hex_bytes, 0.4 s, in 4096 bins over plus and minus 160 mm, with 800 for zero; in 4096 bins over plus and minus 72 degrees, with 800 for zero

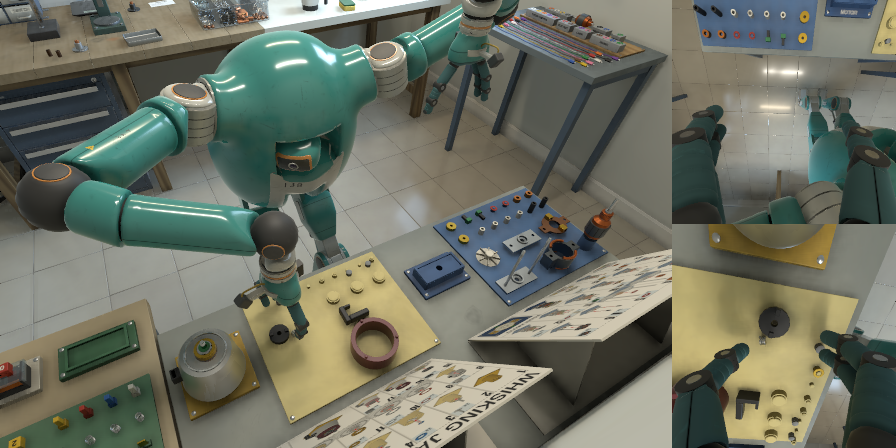R -92 668 396, -2 100 2, -65 -3 76, 79, tips 0 -48 147, 12 47 147, -12 48 147. L 273 435 803, 0 100 0, -89 0 -46, 126, tips 0 75 145, 12 -74 147, -12 -74 147. Base. Camera 709, 1 72 69, 100 -1 0

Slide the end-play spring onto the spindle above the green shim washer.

7FD8B97EE7E38028005E8800800800800800800800800800800800800800800800000800800800800800800800800800800800800
